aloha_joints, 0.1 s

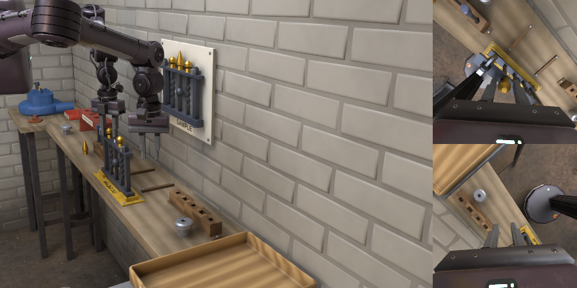R joints 115 66 -129 109 -71 4 61, 431 -341 1040, 0 1 -100, -94 35 1, 26. L joints 96 15 -110 109 -71 -1 50, 372 17 1009, 0 1 -100, 73 -68 -1, 36. Torso joints 867. Base. Camera 159 -1477 1458, 37 88 -31, 93 -38 3
[1.668, 0.270, -1.923, 1.908, -1.235, -0.019, 0.869, 0.33, 2.003, 1.148, -2.251, 1.903, -1.243, 0.078, 1.068, 0.24, 0.867, 0.000, 0.000, 0.000]

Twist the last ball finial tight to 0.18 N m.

[1.668, 0.271, -1.924, 1.908, -1.235, -0.019, 0.867, 0.15, 2.003, 1.148, -2.251, 1.903, -1.243, 0.078, 1.068, 0.24, 0.867, 0.000, 0.000, 0.000]
